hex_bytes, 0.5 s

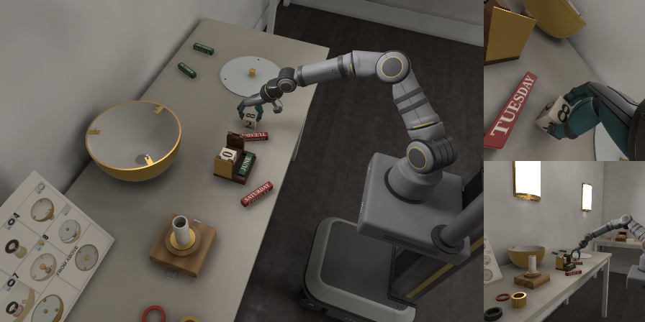R 76 942 927, -1 100 0, -97 0 23, 41, tips 13 12 104, 18 66 105, 3 66 105. Base. Camera 1759, 4 79 61, 100 -5 0

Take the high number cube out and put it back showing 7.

99983C4FE80D80584EAB980080E7FE8017EA7FC8007F1801800800800
